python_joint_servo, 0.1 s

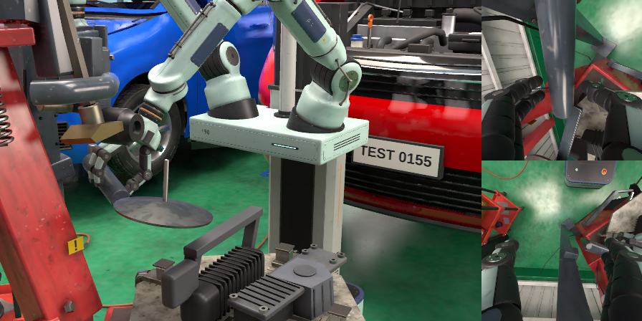R joints -3 27 5 84 -49 88 -101, 617 -252 1103, 0 0 -100, 0 100 0, 152, tips 0 -92 177, 15 90 178, -15 90 178. L joints -22 49 -3 100 -85 16 75, 718 -16 902, 53 -19 -83, -81 17 -56, 68, tips 0 46 176, 15 -44 178, -15 -44 178. Torso joints 513. Camera 1552 1005 1337, -76 -58 -28, -60 80 0
right.servo_j([-0.058, 0.468, 0.083, 1.458, -0.849, 1.532, -1.758])
right.gripper.move(0.152)
right.move_thumb(0.000, -0.092, 0.177)
right.move_index(0.015, 0.090, 0.178)
right.move_middle(-0.015, 0.090, 0.178)
left.servo_j([-0.378, 0.859, -0.054, 1.751, -1.492, 0.282, 1.311])
left.gripper.move(0.068)
left.move_thumb(0.000, 0.046, 0.176)
left.move_index(0.015, -0.044, 0.178)
left.move_middle(-0.015, -0.044, 0.178)
torso.move(0.513)

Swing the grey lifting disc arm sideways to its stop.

right.servo_j([-0.059, 0.468, 0.083, 1.457, -0.850, 1.533, -1.758])
left.servo_j([-0.379, 0.897, -0.070, 1.716, -1.517, 0.258, 1.337])
left.move_thumb(0.000, 0.046, 0.177)
